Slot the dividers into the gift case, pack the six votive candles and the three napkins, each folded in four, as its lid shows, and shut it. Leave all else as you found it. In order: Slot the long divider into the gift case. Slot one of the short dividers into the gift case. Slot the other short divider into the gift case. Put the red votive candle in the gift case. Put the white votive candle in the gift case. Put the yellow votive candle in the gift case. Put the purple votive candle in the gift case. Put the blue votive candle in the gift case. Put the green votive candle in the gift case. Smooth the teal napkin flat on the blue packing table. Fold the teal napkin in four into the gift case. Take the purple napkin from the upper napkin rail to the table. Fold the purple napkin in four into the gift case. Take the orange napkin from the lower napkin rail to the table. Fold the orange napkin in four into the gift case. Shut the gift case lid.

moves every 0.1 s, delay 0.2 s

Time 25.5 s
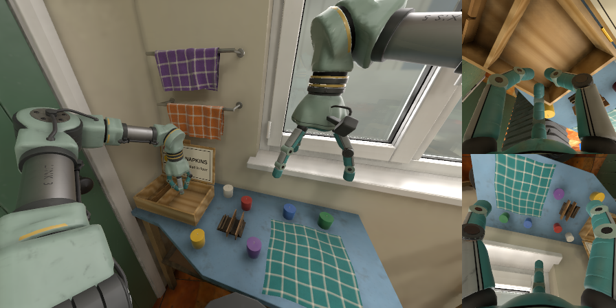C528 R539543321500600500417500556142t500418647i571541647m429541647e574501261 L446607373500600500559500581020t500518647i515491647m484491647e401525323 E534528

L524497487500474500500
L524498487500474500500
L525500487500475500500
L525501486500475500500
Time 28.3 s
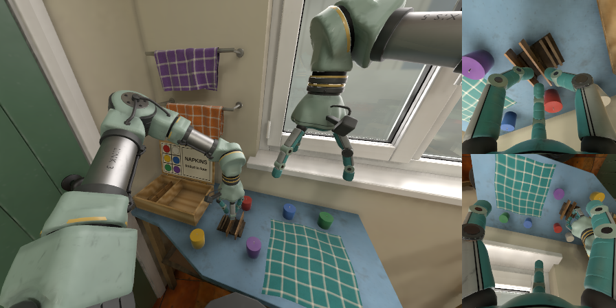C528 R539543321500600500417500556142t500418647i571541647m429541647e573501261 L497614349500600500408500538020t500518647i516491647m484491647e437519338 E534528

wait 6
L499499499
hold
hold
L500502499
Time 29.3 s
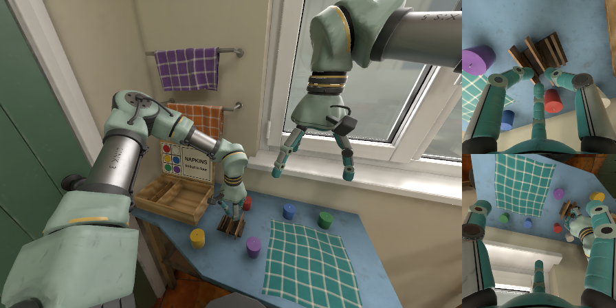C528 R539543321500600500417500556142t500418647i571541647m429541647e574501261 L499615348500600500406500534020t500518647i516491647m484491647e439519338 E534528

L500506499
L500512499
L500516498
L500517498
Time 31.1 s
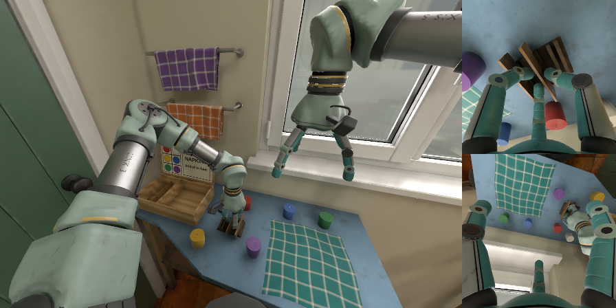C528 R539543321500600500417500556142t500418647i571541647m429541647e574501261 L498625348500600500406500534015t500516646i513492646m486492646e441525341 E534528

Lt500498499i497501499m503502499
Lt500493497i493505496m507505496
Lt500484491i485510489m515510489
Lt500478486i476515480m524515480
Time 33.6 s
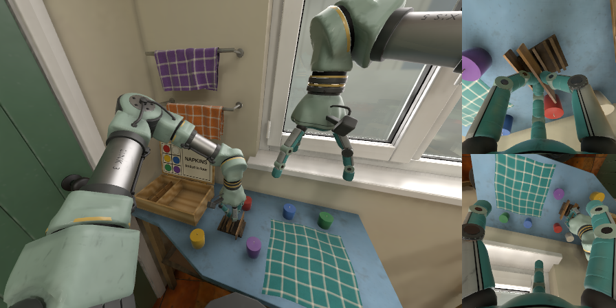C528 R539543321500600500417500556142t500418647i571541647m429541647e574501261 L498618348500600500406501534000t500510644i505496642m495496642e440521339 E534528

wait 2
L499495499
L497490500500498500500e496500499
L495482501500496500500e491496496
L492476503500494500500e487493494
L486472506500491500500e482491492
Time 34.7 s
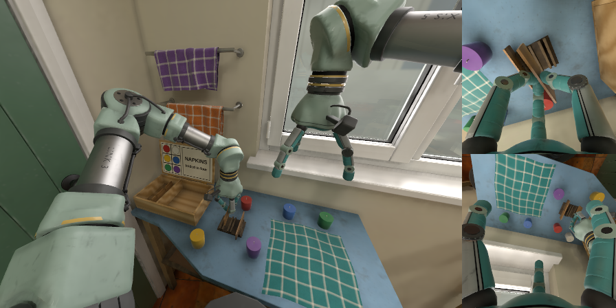C528 R539543321500600500417500556142t500418647i571541647m429541647e573501261 L494610350501600500403501526000t500510644i505496642m495496642e433518336 E534528

L458494523500476501500e468506491
L455497524500475501500e468509491
L455498524500475501500e470511491
L454498524500475501500
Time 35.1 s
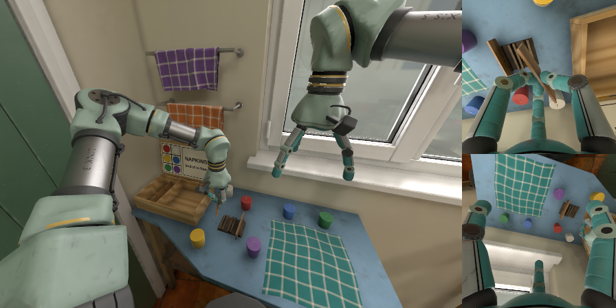C528 R539543321500600500417500556142t500418647i571541647m429541647e574501261 L484606357501600499400501503000t500510644i505496642m495496642e423518333 E534528

L455498524500475500500
L454498524500475501500
L454498524501474501500
L454498524501475501500
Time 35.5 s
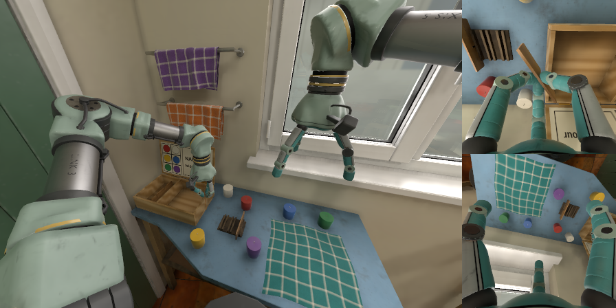C528 R539542321500600500417500556142t500418647i571541647m429541647e574500261 L468605366501600499404501473000t500510644i505496642m495496642e411522329 E534528

L454498524501474501500
L455498524500475500500
L455498524500475500500
L455498524500475500500e489511497
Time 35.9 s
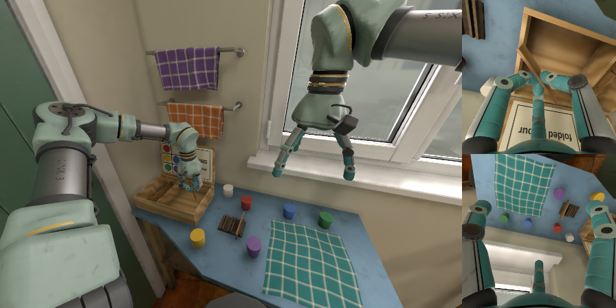C528 R539542321500600500417500556142t500418647i571541647m429541647e574500261 L454605374501600500415500448000t500510644i505496642m495496642e405525326 E534528

L454498524501475501500e491512499
L454498524501474501500
L454498524500475501500
L455498524500475500500
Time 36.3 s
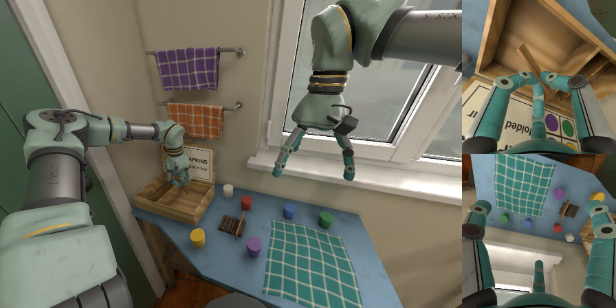C528 R539542321500600500417500556142t500418647i571541647m429541647e574501261 L441605381501600500429500429000t500510644i505496642m495496642e402527325 E534528

L456499524500476500500
L460501522501479501500
L463503520501483501500
L470504517501487501500
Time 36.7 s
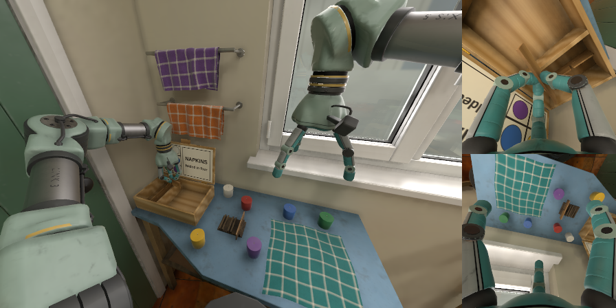C528 R539543321500600500417500556142t500418647i571541647m429541647e574501261 L426606390501600500453500412000t500510644i505496642m495496642e401531325 E534528

L476505514500491500500
L484504510
L489503506500497500500
L494501503
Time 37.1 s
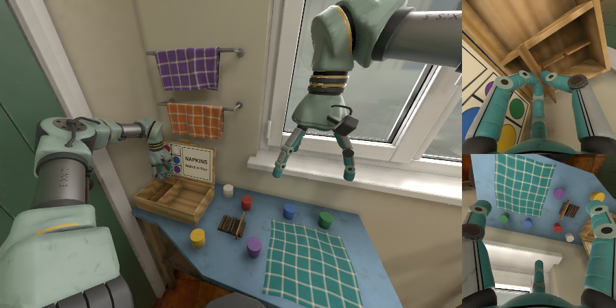C528 R539543321500600500417500556142t500418647i571541647m429541647e574501261 L416607396501600500466500406000t500510644i505496642m495496642e403533328 E534528

L497500500501499501500
hold
hold
hold
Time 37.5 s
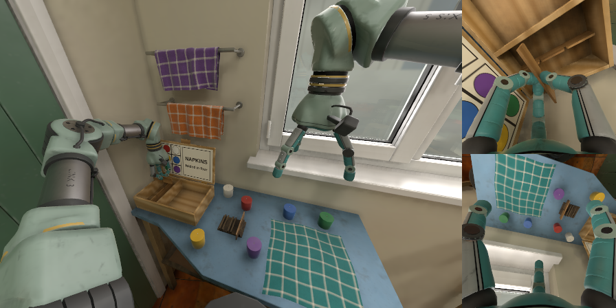C528 R539543321500600500417500556142t500418647i571541647m429541647e574501261 L414609397500600500468500405000t500510644i505496642m495496642e404533328 E534528

hold
hold
hold
L501497497
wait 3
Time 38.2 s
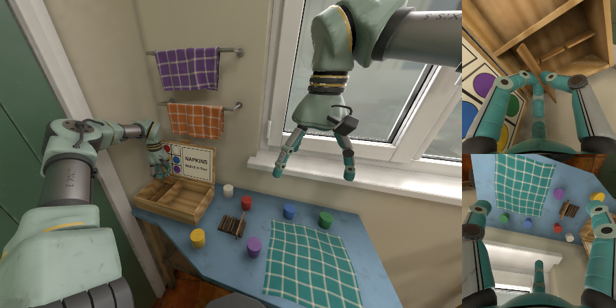C528 R539543321500600500417500556142t500418647i571541647m429541647e574501261 L414609397500600500468500405000t500510644i505496642m495496642e404533328 E534528

hold
L500499498500500499500
hold
L500500498500501499500
L501500497500501499500
L501501497500501499500
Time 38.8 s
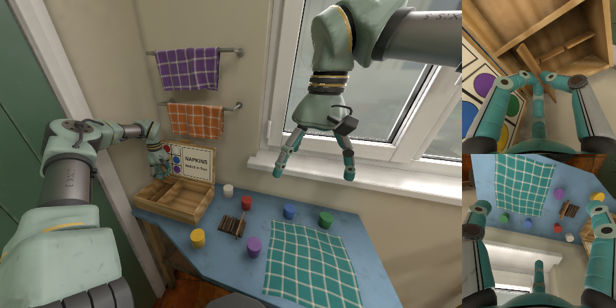C528 R539543321500600500417500556142t500418647i571541647m429541647e574501261 L414609397501600500468500405000t500510644i505496642m495496642e404534328 E534528

L501502497
L500503498501501499500
L500504498
L500505498
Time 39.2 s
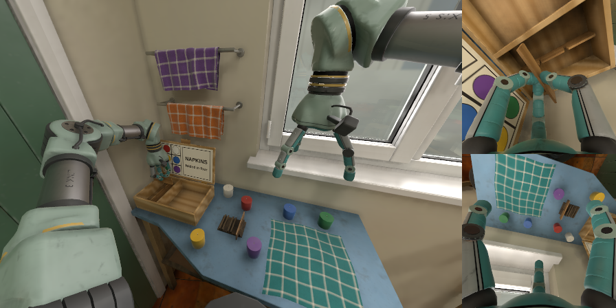C528 R539543321500600500417500556142t500418647i571541647m429541647e574501261 L414609397502600500467500406000t500510644i505496642m495496642e403534328 E534528

L500506498500500500500
L500508498
L500509498
L500510498
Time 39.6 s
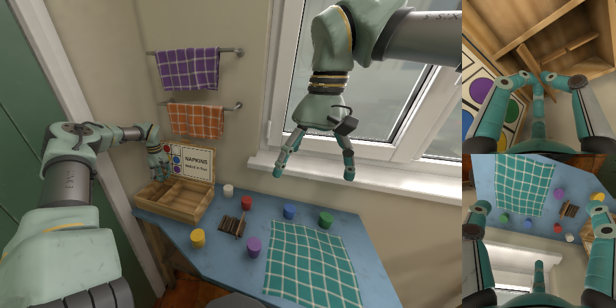C528 R539543321500600500417500556142t500418647i571541647m429541647e574501261 L414612397502600500467501406000t500510644i505496642m495496642e403535328 E534528

L500510498
L500509498
L501506498
L501503498
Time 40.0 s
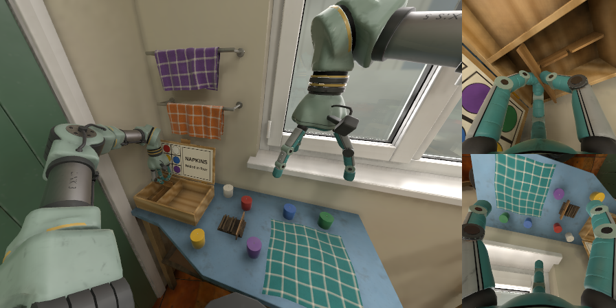C528 R539543321500600500417500556142t500418647i571541647m429541647e574501261 L414616397502600500467501406000t500510644i505496642m495496642e403537329 E534528

hold
hold
hold
L500499498
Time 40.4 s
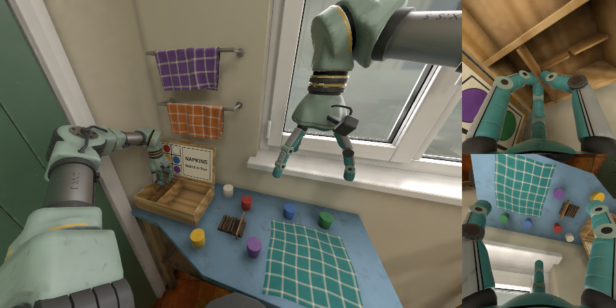C528 R539543321500600500417500556142t500418647i571541647m429541647e574501261 L414617397502600500467501406000t500510644i505496642m495496642e403537329 E534528

L500500498
L500502498
L500502498
L500503498
L500504498
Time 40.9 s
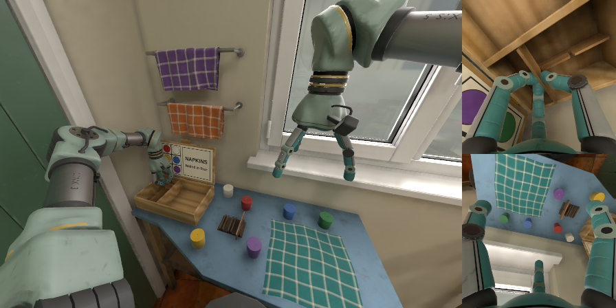C528 R540543321500600500417500556142t500418647i571541647m429541647e574501261 L414618397502600500467501406000t500510644i505496642m495496642e404538329 E534528

L500504498
L500504497
L500504497
L501504497
